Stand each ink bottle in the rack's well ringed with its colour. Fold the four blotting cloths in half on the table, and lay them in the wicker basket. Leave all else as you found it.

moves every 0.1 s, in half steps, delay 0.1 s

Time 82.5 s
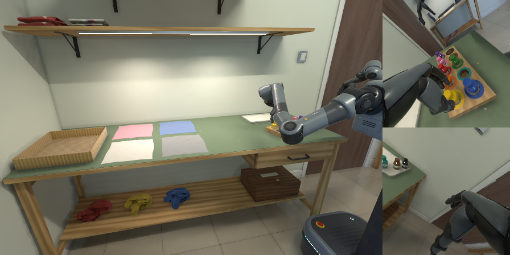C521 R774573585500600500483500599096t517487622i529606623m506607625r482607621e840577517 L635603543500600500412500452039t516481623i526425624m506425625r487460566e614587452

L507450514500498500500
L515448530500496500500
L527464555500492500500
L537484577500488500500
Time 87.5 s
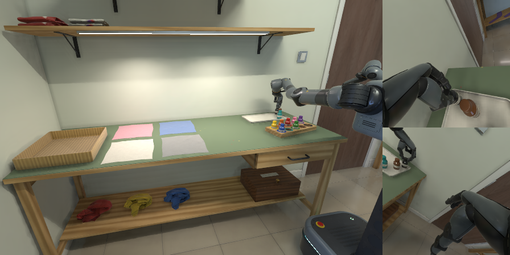C521 R774573585500600500483500599096t517487622i529606623m506607625r482607621e840577517 L678604635500600501443500418014t517470623i525440624m506438625r487459562e661561527

L498432499t501486496i499506498r500500497
L499422491498502499500t501484496i499507498m500508497
L506418474498506499500t501483494i499508497m500509496r500499498
L510436450500510500500t501483495r500499498
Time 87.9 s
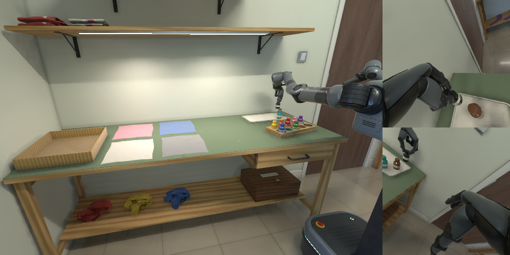C521 R774573585500600500483500599096t517487622i529606623m506607625r482607621e840577517 L679589633500600500442500419014t517469623i525441624m506438625r487459559e658557527

L513468423500514500500e426550464
L516492405500516500500r500499499e422560454
L519500397498518499500
L521502398498520499500
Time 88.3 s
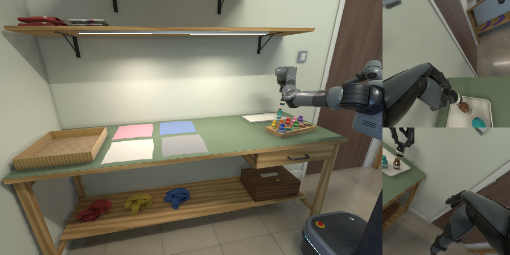C521 R774573585500600500483500598096t517487622i529606623m506607625r482607621e840576517 L682582617500600501434501425013t516469623i525441624m506438624r487458557e643568518

L522502401498520499500
L521502398497520501500
L521502398496518500500
L521502400496518498500
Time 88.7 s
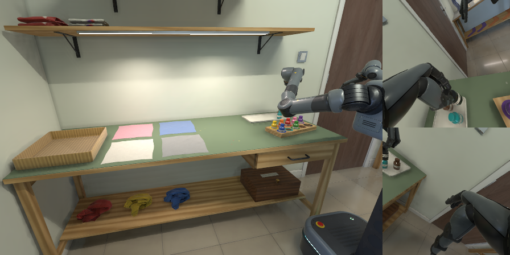C521 R774573585500600500483500599096t517487622i529606623m506607625r482607621e840576517 L687582596500600501424501435013t516469623i525441624m506438624r486458557e634577509

L522502401498520499500
L522502401497520501500
L521502400497518501500
L521504400498518499500
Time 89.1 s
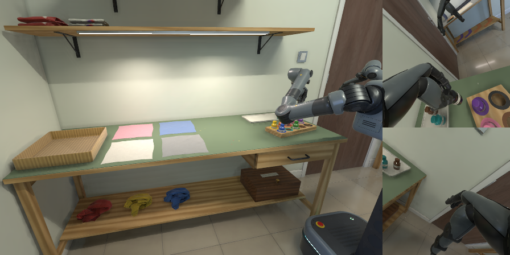C521 R774573585500600500483500599096t517487622i529606623m506607625r482607621e840576517 L692582575500600501416500446013t516469623i525441624m506438624r486458557e628582499

L522506403496520498500
L517524418496516498500
L512548446498510499500
L508560471498506499500
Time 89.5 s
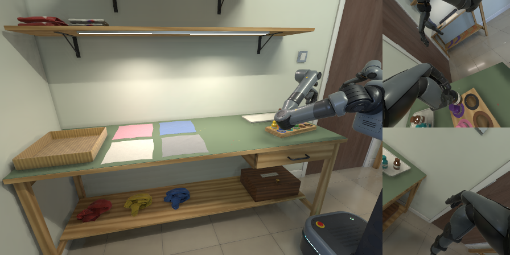C521 R774573584500600500483500599096t517487622i529606623m506607625r482607621e840576517 L696586556501600501410501456013t516469623i525441624m506438624r486458557e625588490

L504554491
L501542498
L500526500
L501516498
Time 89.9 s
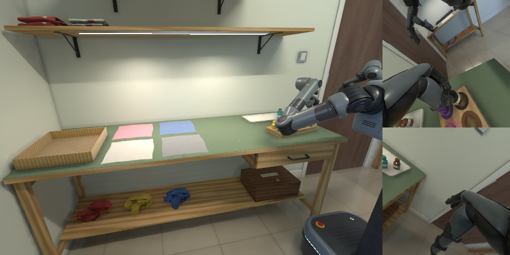C521 R774573585500600500483500599096t517487622i529606623m506607625r482607621e840576517 L697596554501600500409501458013t516469623i525441624m506438624r486458557e625591485

hold
hold
hold
L500500500
L501504503
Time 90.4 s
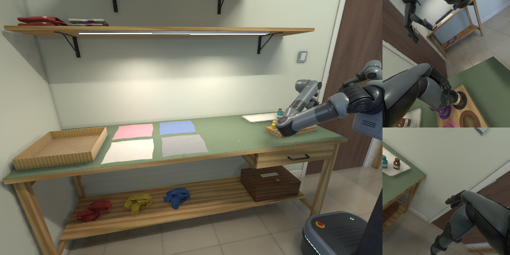C521 R774573585500600500483500599096t517487622i529606623m506607625r482607621e840576517 L697598554501600500409501458013t516469623i525441624m506438624r486458557e625592485

L501508503
L502508501
L503508499
L501510498
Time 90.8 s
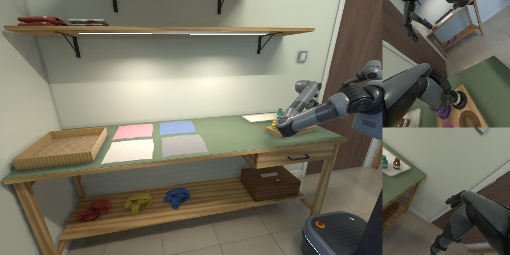C521 R774573585500600500483500599096t517487622i529606623m506607625r482607621e840576517 L697599554501600500409501457013t516469623i525441624m506438624r486458557e625592484

L500510500
L500510500
L500510500
L500510500
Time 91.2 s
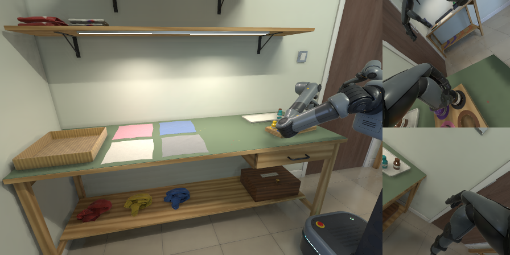C521 R774573585500600500483500599096t517487622i529606623m506607625r482607621e840576517 L697602554501600500409500458013t516469623i525441624m506438624r486458557e625593483

L500510500
L500510500
L500512500
L500512500
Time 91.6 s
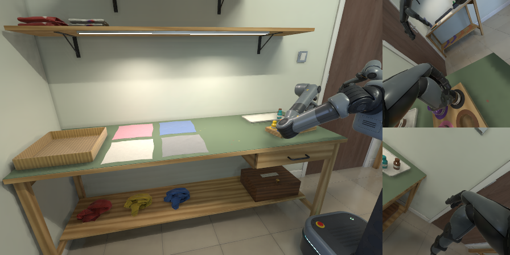C521 R774573585500600500483500599096t517487622i529606623m506607625r482607621e840576517 L697604554501600500409501458013t516469623i525441624m506438624r486458557e625594482

L500510500
L500510500
L500510500
L500498500
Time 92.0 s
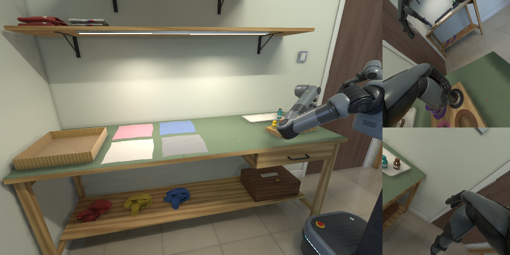C521 R774572584500600500483500599096t517487622i529606623m506607625r482607621e840576517 L697606554501600500409501458013t516470623i525442624m506438624r486458557e625594481

L499498502
hold
hold
hold
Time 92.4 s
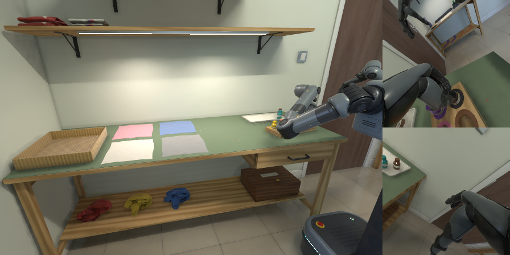C521 R774573584500600500483500599096t517487622i529606623m506607625r482607621e840576517 L697605554501600500409500458013t516470623i525442624m506438624r486458557e625594482

hold
L500500500t502490497i500504499m500506498
Lt500498500i500501500m500501500
Lt500501500i500499500m500499500
Lt500501500i500499500m500498500
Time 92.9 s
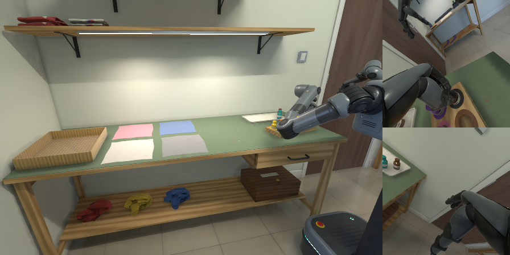C521 R774573585500600500483500599096t517487622i529606623m506607625r482607621e840576517 L697605554501600500409501458015t516471624i525441624m506438625r486458557e625594482

Lt500501500i500498500m500498500
Lt500502500i500497500m500498500
Lt500507500i501490500m500493500r500501503
Lt500510500i501487500m500490500r500501505
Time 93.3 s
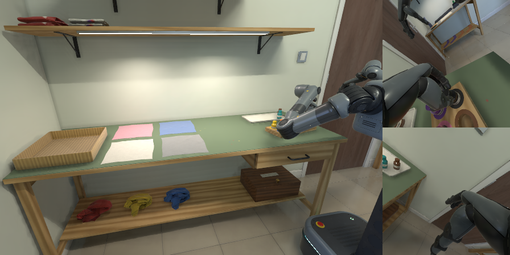C521 R774573585500600500483500599096t517487622i529606623m506607625r482607621e840576517 L697605554501600500409500458020t516473624i525438624m506435625r487458557e625594482

Lt500507500r500501505
Lr500501505
Lr500501505
hold
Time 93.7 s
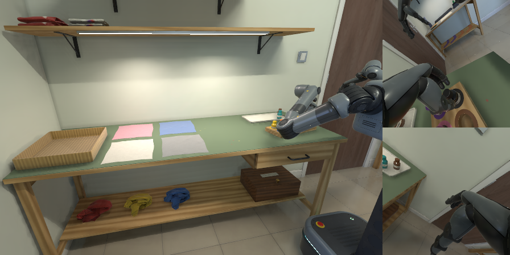C521 R774573585500600500483500599096t517487622i529606623m506607625r482607621e840576517 L697606554501600500409500458039t516481624i526426624m506425625r487460564e625594482

hold
hold
L500494500
L500486500
L500474500
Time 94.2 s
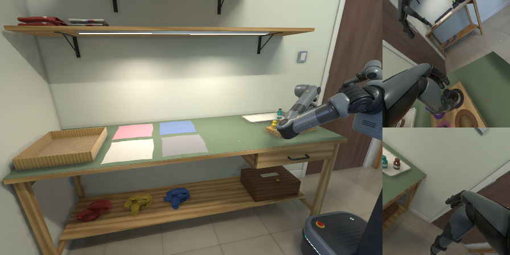C521 R774573585500600500483500599096t517487622i529606623m506607625r482607621e840576517 L697605554501600500409501458039t516481624i526426624m506425625r487460566e625594482

L500462500
L496452509500494500500
L492450523500488500500
L490466539500480500500
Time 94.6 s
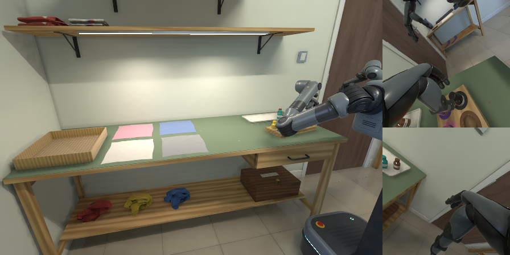C521 R774573585500600500483500599096t517487622i529606623m506607625r482607621e840576517 L697596556501600500411501455039t516481624i526426624m506425625r487460566e625590487

L486482553500472500500
L484494558500470500500
L484498558500470500500
L486500559500470500500
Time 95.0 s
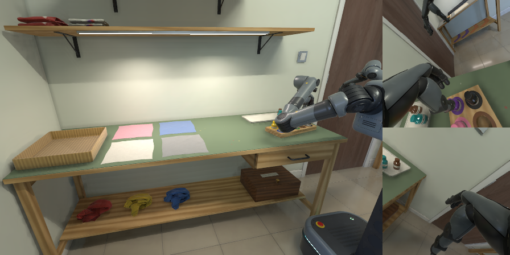C521 R774573585500600500483500599096t517487622i529606623m506607625r482607621e840576517 L694592567501600500421500438039t516481624i526426624m506425625r487460566e627588492

L484500558500470500500
L484500558502468501500
L484500558502468501500
L484500558502470501500
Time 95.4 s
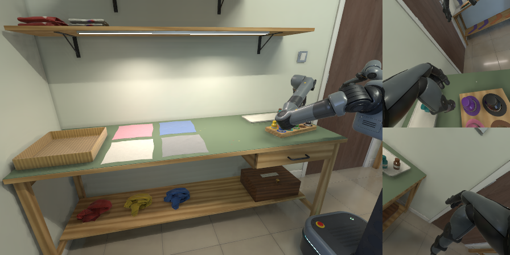C521 R774573585500600500483500599096t517487622i529606623m506607625r482607621e840576517 L690592580500600499438500422039t516481624i526426624m506425625r487460566e629586497

L484500558500470500500
L484500558500470500500
L484500558502470501500
L484500558502470501500
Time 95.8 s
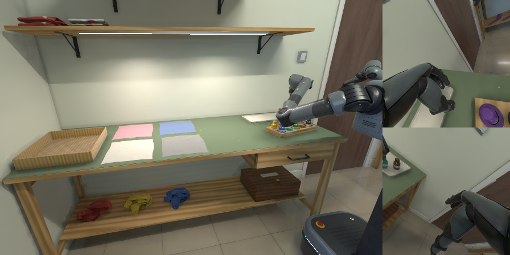C521 R774573585500600500483500599096t517487622i529606623m506607625r482607621e840576517 L686592592500600499457499410039t516481624i526426624m506425625r487460566e633583503

L486500559502470501500
L486500559502468501500
L486498559502468501500
L484500558500470500500
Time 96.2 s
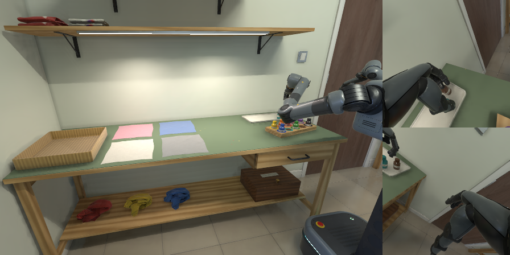C521 R774573585500600500483500599096t517487622i529606623m506607625r482607621e840576517 L683593605500600499479499402039t516481624i526426624m506425625r487460566e639580510

L484500558500470500500
L485506557502470501500
L486514555502472501500
L490536539502478501500
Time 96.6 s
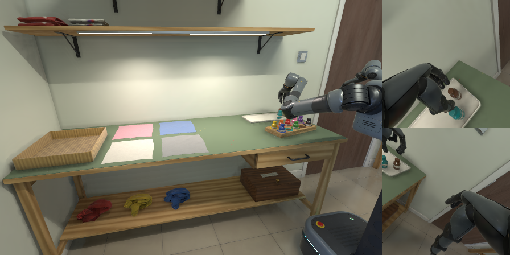C521 R774573585500600500483500599096t517487622i529606623m506607625r482607621e840576517 L679593617500600499501499400039t516481624i526426624m506425625r487460566e646576517

L495554522502488501500
L496558509
L499548502
L500532500
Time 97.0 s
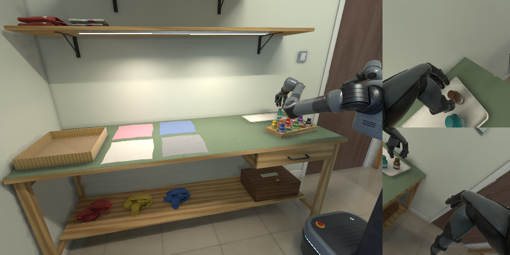C521 R774573585500600500483500599096t517487622i529606623m506607625r482607621e840576517 L678604622500600500509500400039t516481624i526426624m506425625r487460566e648580516

L500518500
L498508499
hold
hold
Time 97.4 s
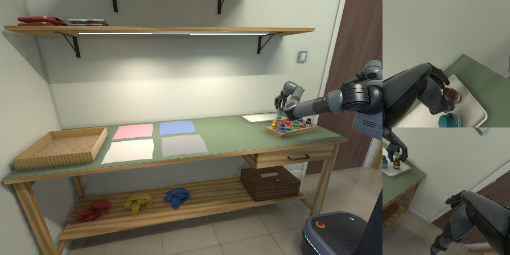C521 R774573585500600500483500599096t517487622i529606623m506607625r482607621e840576517 L678607622500600500508500400039t516481624i526426624m506425625r487460566e648581515

hold
Lt501494500i500504501m500505500
hold
Lt500494500i500505500m500505500
Lt500495500i499507500m500505500
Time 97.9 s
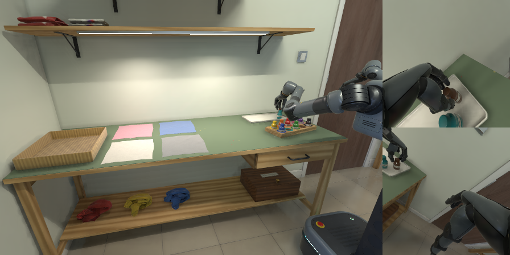C521 R774573585500600500483500599096t517487622i529606623m506607625r482607621e840576517 L678607622500600500508500400031t517476624i526429625m506430625r487460566e648581515

Lt500496500i499507500m500505500
Lt500496500i499506500m500505500
Lt500496500i499507500m500506500
Lt500495500i499507500m500506500
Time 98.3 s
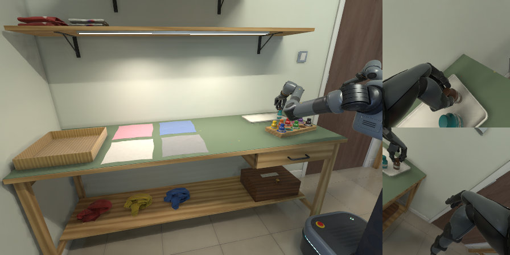C521 R774573585500600500483500599096t517487622i529606623m506607625r482607621e840576517 L678607622500600500508500400019t517472624i525437625m506436625r487460566e648581515

Lt500501500i500501500m500506500
Lt500495499i500505499m500502499
Lt501487496i499508497m500503497r500500498
Lt502483495i499509497m500504497r500500497
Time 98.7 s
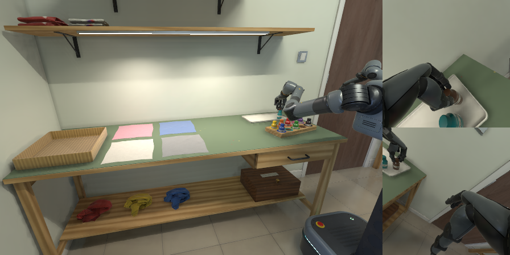C521 R774573585500600500483500599096t517487622i529606623m506607625r482607621e840576517 L678607622500600500508500400016t516472624i525440625m506439625r487460566e648581515

Lm500505498r500500497
Lt502486496r500500497
Lr500500497
Lr500500497
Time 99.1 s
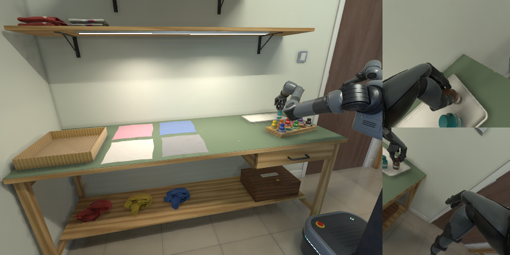C521 R774573585500600500483500599096t517487622i529606623m506607625r482607621e840576517 L678607622500600500508500400014t516470623i525439625m506439625r487460562e648581515

hold
Lr500499497
hold
L501496498
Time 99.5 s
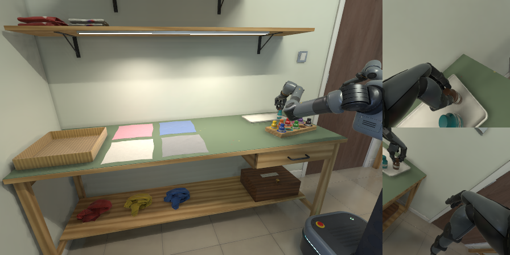C521 R774573585500600500483500599096t517487622i529606623m506607625r482607621e840576517 L678607622500600500508500400014t516470623i525439625m506439625r487459558e648581515

L501490498r500499498
L500480500
L500464500
L500448500
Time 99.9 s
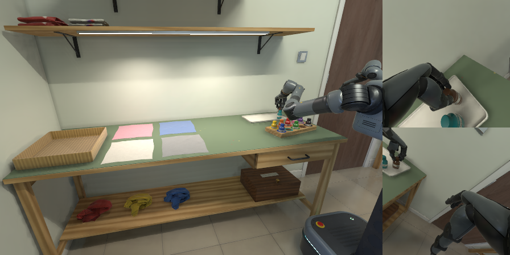C521 R774573585500600500483500599096t517487622i529606623m506607625r482607621e840576517 L678603622500600500509500400015t516470623i525439625m506439625r487458556e648579516

L500434500t503484495i499510496m500506497r500499500
L502424494500502500500t503483495i499511496m500507497
L503418484500506500500t503481494i499512496m500508496
L502430468500514500500m500508497
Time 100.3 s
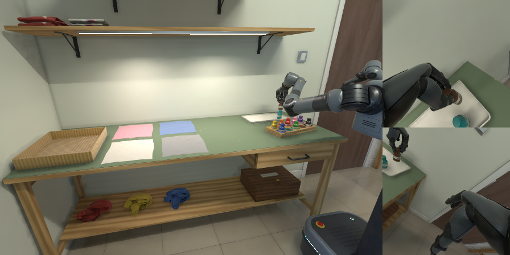C521 R774573585500600500483500599096t517487622i529606623m506607625r482607621e840576517 L678588620500600500507500400014t516470623i525439625m506440624r486457556e647574518

L501460451500524500500
L502488438500530500500
L503498436498532499500e458518465
L504500434497532501500
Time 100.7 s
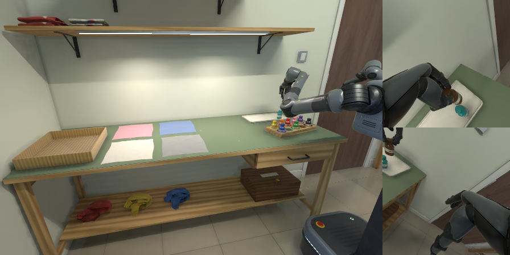C521 R774573585500600500483500599096t517487622i529606623m506607625r482607621e840576517 L679582609500600500487500401014t516470623i525439625m506440624r486457556e639576513

L504500434499532502500
L504500434498532499500
L504502434498532499500
L504502434498532499500
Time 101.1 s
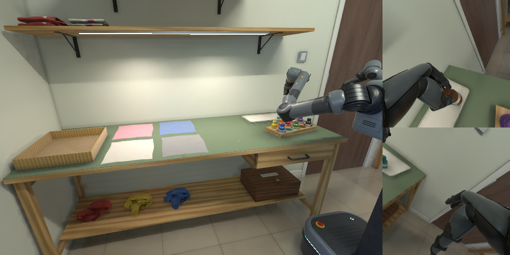C521 R774573585500600500483500599096t517487622i529606623m506607625r482607621e840576517 L680582595499600500464500407014t516470623i525439625m506440624r486457556e633580505

L504502434498532499500
L505500437498530499500
L505500437498532499500
L504502434498532499500
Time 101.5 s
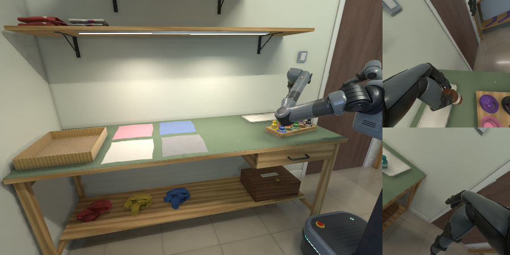C521 R774573585500600500483500599096t517487622i529606623m506607625r482607621e840576517 L681582581500600500443500418014t516470623i525439625m506440624r486457556e628583498

L504502434498532499500
L503500436500532500500
L505500437498532499500
L504502434498532499500
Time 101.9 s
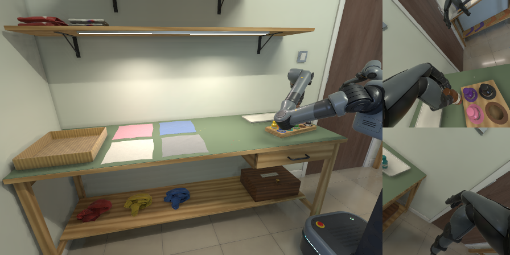C521 R774573585500600500483500599096t517487622i529606623m506607625r482607621e840576517 L682582567500600501426500433014t516470623i525439625m506440624r486457556e624586491

L504502434498532499500
L504504434497532501500
L505510437497530501500
L506526446498526499500
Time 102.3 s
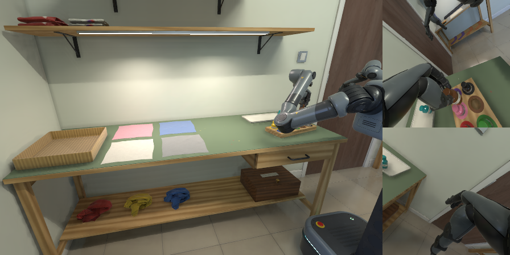C521 R774573585500600500483500599096t517487622i529606623m506607625r482607621e840576517 L683583553500600500412500452014t516470623i525439625m506440624r486457556e622588484

L503548462498518499500
L500558480498510499500
L499554493
L501540498
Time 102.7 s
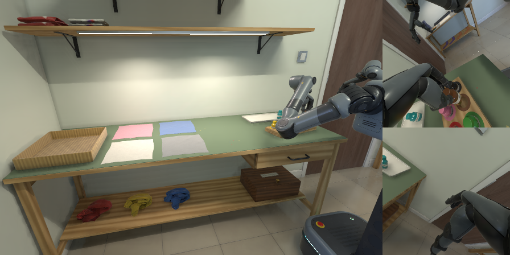C521 R774573585500600500483500599096t517487622i529606623m506607625r482607621e840576517 L684594548500600500408500460014t516470623i525439625m506440624r486457556e622593476

L502524501
L502512501
hold
hold
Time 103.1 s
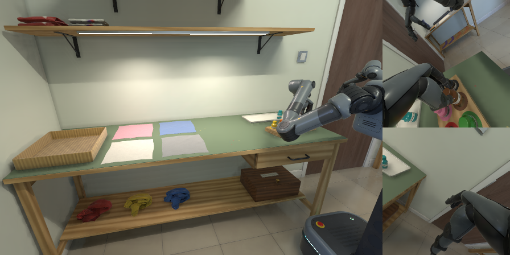C521 R774573585500600500483500599096t517487622i529606623m506607625r482607621e840576517 L684598548500600500408500460014t516470623i525439625m506440624r486457556e623594475

hold
L500502500
L498506499t504481494
L498510499
L500510500
L500512500
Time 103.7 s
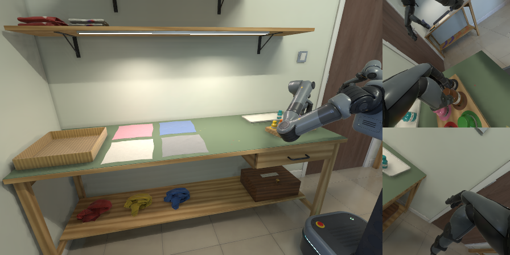C521 R774573585500600500483500599096t517487622i529606623m506607625r482607621e840576517 L684599548500600500408500460014t517470624i525439625m506440624r486457556e623595474

L500512500
L500510500
L500510500
L500510500
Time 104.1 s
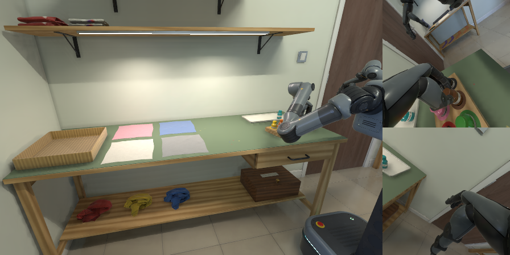C521 R774573585500600500483500599096t517487622i529606623m506607625r482607621e840576517 L684602548500600500408500460014t517470624i525439625m506440624r486457556e623595472

L500510500
L500512500
L500512500
L500510500
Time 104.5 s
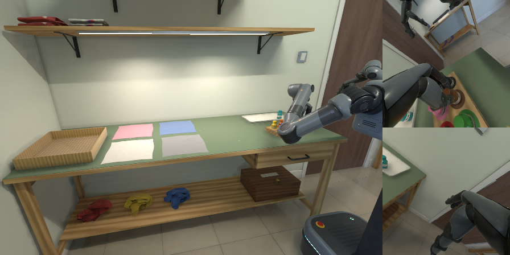C521 R774573585500600500483500599096t517487622i529606623m506607625r482607621e840576517 L683604548500600499408500460014t517470624i525439625m506440624r486457556e623596471

L500510500
L500510500
L500510500
L501510498
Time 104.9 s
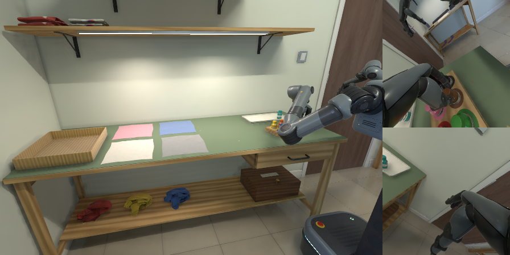C521 R774573585500600500483500599096t517487622i529606623m506607625r482607621e840576517 L683606548500600500408500460014t517470624i525439625m506440624r486457556e623596470

L500498500
L500498500
hold
hold
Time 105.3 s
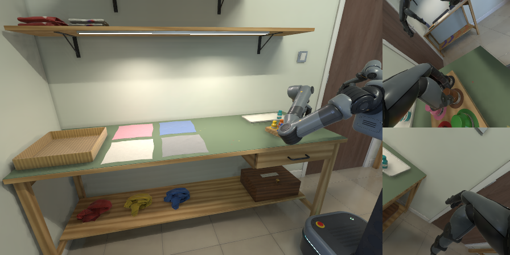C521 R774573585500600500483500599096t517487622i529606623m506607625r482607621e840576517 L683606548500600500408500460014t517470624i525439625m506440624r486457556e623596471

hold
hold
Lt501488497i499507498m500504498
L501500498t500498500i500501500m500501500
